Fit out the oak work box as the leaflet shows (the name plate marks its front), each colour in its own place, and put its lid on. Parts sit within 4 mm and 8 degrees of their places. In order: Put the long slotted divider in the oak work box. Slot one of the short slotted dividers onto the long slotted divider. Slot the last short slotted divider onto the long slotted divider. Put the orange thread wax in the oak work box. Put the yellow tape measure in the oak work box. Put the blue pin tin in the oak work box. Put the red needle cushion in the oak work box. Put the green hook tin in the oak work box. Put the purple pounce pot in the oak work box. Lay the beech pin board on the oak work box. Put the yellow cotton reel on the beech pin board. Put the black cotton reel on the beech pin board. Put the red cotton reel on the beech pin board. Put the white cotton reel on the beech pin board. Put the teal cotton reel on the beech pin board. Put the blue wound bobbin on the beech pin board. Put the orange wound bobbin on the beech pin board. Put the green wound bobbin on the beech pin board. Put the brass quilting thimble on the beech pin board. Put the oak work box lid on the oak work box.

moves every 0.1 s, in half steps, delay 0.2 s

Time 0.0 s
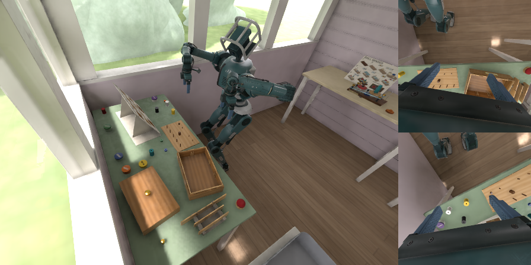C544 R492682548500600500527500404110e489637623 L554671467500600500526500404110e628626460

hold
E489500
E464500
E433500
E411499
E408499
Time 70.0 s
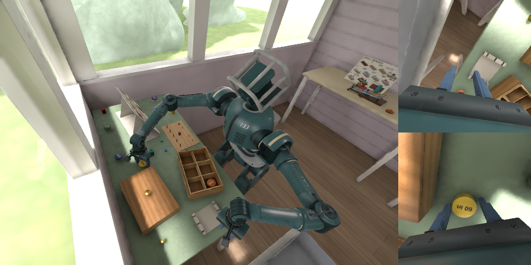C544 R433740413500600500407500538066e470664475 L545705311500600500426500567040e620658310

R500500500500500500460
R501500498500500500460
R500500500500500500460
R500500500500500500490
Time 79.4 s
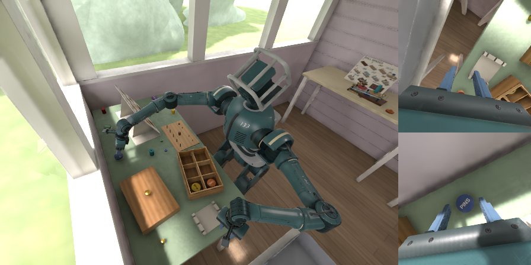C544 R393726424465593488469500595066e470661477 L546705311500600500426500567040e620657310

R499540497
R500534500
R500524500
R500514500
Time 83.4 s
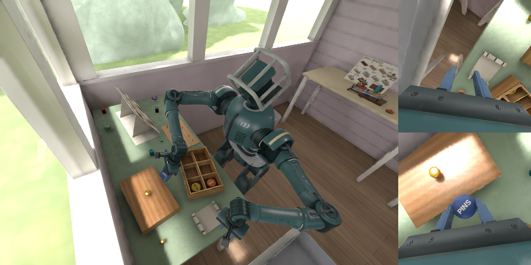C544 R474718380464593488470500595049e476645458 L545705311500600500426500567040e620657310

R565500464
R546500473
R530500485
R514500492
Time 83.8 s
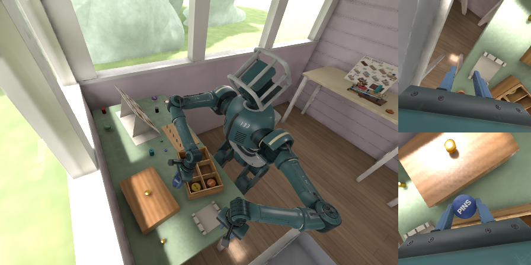C544 R490718371464593489470500595049e482646446 L546705311500600500426500567040e620657310

hold
hold
R500498500
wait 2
B496499500
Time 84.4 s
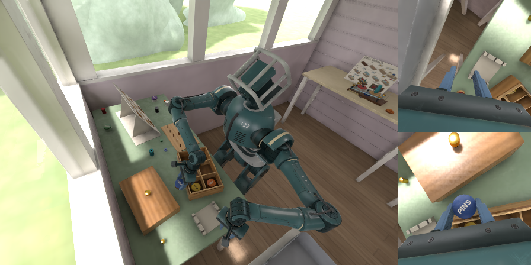C544 R492718370464593488470500595049e484646443 L546705311500600500426500567040e620657310

B487497500
B474493500
B461489500
B451486499
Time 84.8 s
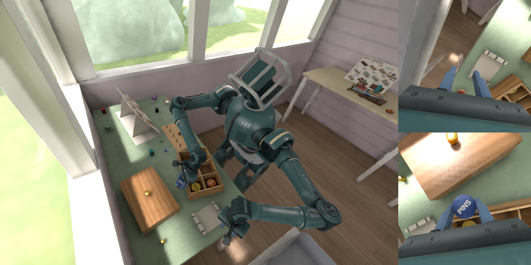C544 R495718372464593489470500595049e485646444 L548706313501600501426500567040e622657312

B445485499
B443485500
B445485500
R500500500 B450486500
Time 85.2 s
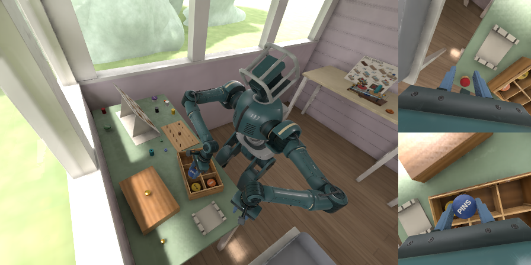C544 R513718391464593488470500595049e505646464 L567705333500600500426500567040e641657332

B459489499
B470492499
B484496500
hold
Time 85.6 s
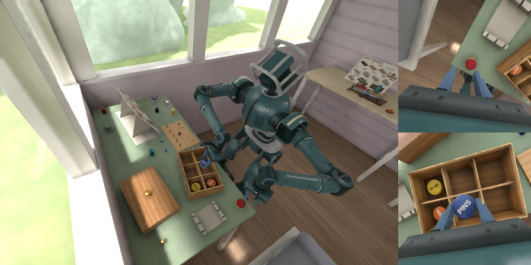C544 R527717406464593488470501595049e519646479 L580705347500600500426500567040e655657346

hold
hold
hold
hold
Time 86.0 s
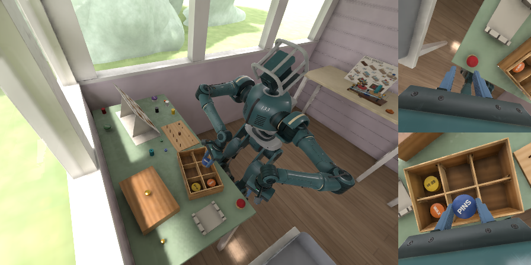C544 R528718406464593489470500595049e519646479 L581705347500600500426500567040e655657347

hold
hold
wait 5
R505516496
R507534492
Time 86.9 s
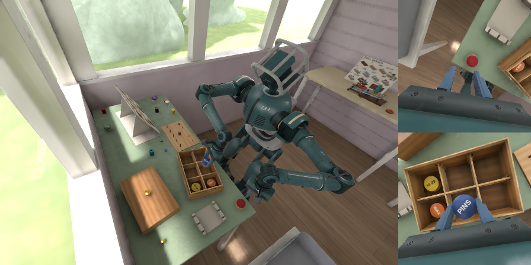C544 R528718406464593489470500595049e519646479 L581705347500600500426500567040e655657347

R506546494
R503550499
R500550500
R500548500
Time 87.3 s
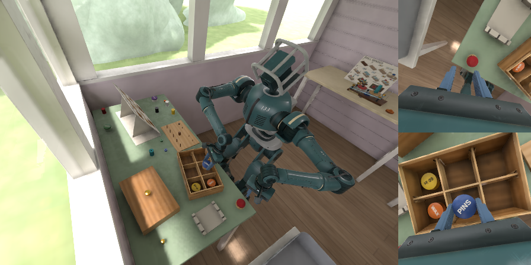C544 R529726405464593489470500596049e520651477 L581705347500600500426500567040e655657347

R500538500
R500526500
hold
R500502500
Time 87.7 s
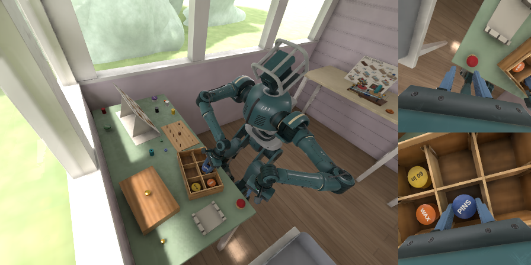C544 R529734405464593489470500595049e521656476 L581705347500600500426500567040e655657347

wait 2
R500502500500500500510
R500502500500500500507
hold
R500500500
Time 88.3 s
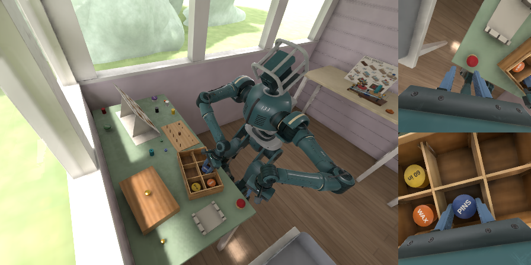C544 R529736405464593489470500595054e521657475 L581705347500600500426500567040e655657347

R500488500 L498508503500500500525
R500470500 L495520509
R500450500 L490538517
R500438500 L487556527
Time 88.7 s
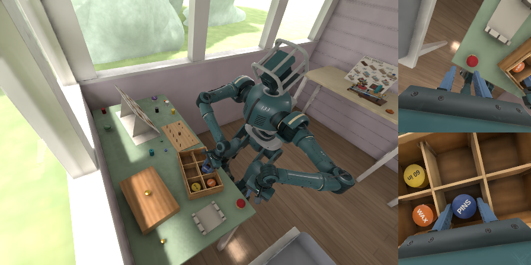C544 R529735405464593489470500595056e521656476 L581706347500600500426500567040e655657346

R497440505 L486564529
R494454515 L486560524
R485466538501498498500 L489546519
R474472564e469472561 L492530514
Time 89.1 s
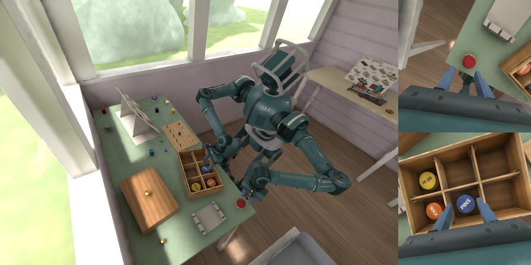C544 R529722406464593488470500595056e519648479 L578719353501600500426500567055e651660346

R466478582500498500500e465470579 L495516509499500502500
R464482590e467476589
R462486593500498500500e471484594 L500502500
R461488595e477486600
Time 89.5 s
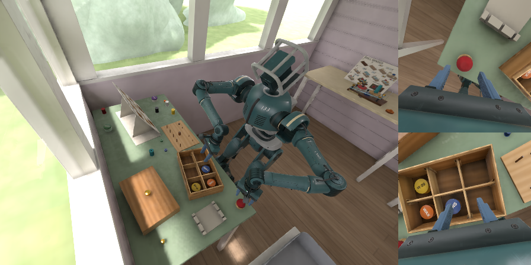C544 R523716421464593488469501595056e512642496 L576725356500600500426500567065e650661346

R461486595503498499500e484488604
R464486594503498499500e490490608
R461486595e498494610
R461486595500498500500e508498613
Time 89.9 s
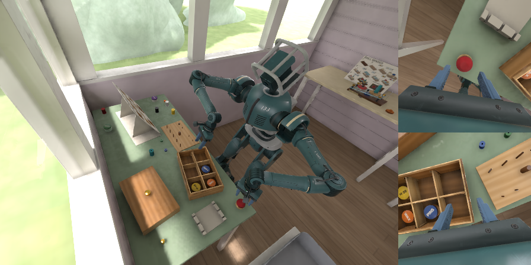C544 R515713439465593487467501594056e508640513 L576725356500600500426500567065e650661346

R462486593
R462486593502498501500
R462486593503498499500
R462486593501498498500
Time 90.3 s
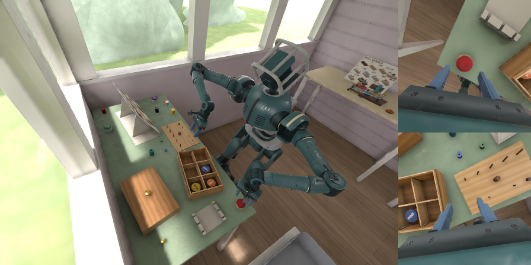C544 R506710460465593486466501594056e510640539 L576725356500600500426500567065e650661346

R465488588
R468488579500498500500e548520581
R475490562
R483494541
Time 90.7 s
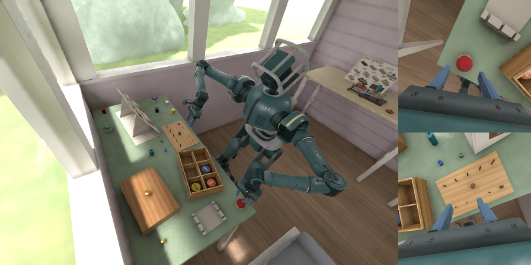C544 R497706483466593486464501593056e521646567 L576725356500600500426500567065e650661346

R490498524
hold
hold
hold
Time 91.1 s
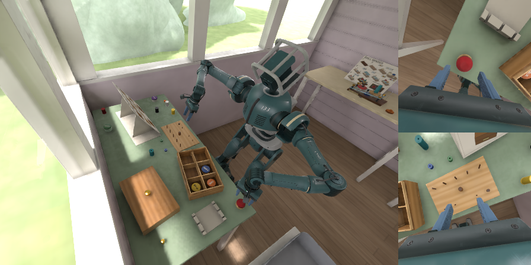C544 R494705491466593486464501593056e526648573 L576725356500600500426500567065e650661346

hold
hold
R498500499
hold
hold
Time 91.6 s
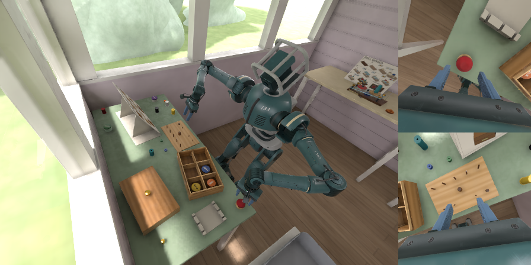C544 R494705491465593486464500593056e525648573 L576725356500600500426500567065e650661346

hold
L500516500
L500534500
L502542501
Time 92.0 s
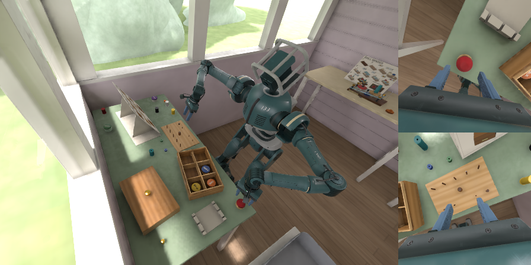C544 R494705491465593486464500593056e525648573 L576726356500600500426500567065e650662346

L500542500
L501540498
L501538498
L500532500
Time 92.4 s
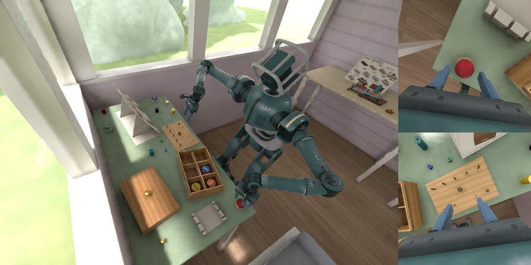C544 R494705491465593486464500593056e525648573 L576734356500600500426500567065e649664346

L500524500
L500512500
hold
hold
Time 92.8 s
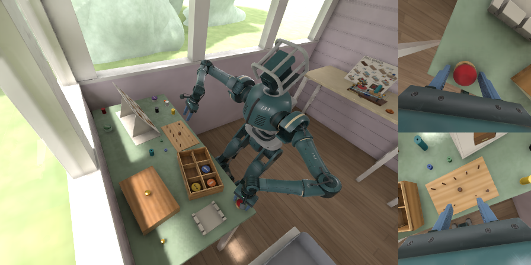C544 R494705491465593486464500593056e525648573 L577741356500600500426500567065e648666346

L500500500500500500460
L500500500500500500460
L500500500500500500460
L500500500500500500460
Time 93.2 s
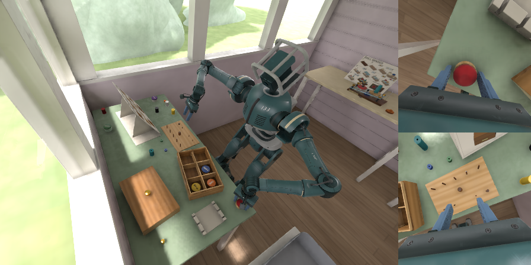C544 R494705491465593486464500593056e525648573 L577741356500600500426500567055e648666346

L500500500500500500490
L500500500500500500490
L500500500500500500490
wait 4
L500480500
L499458502500498500500
L494436510500494500500e501478498
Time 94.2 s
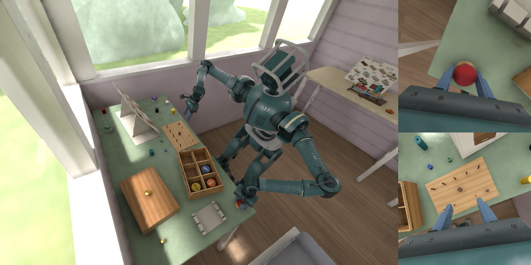C544 R494705491465593486464500593056e525648573 L577740356500600500426500567048e649666346

L484424523500492500500e490474497
R500500500 L469430542500492500500
L456448560501492498500
L447470571501492498500
